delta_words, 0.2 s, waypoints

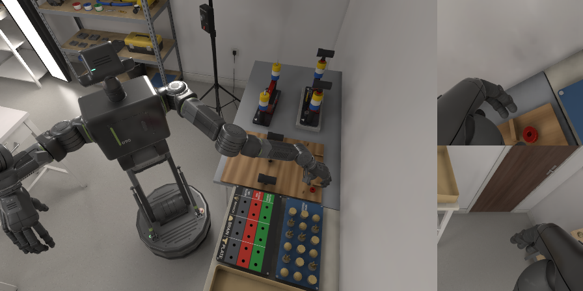R -505 677 262, 0 100 0, 46 0 -89, 96, tips 15 -12 123, 21 106 124, 4 106 125, -13 107 122, -28 104 102. L 389 1046 579, 0 100 -1, -99 0 11, 41, tips 15 -19 124, 24 -75 125, 6 -75 125, -10 -40 66, -21 -39 60. Base. Camera 1126, -4 79 61, 100 5 0

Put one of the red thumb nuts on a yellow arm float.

R right 0 L down 12t500500500i500500500m500500500r500500500l500500500 B500500500
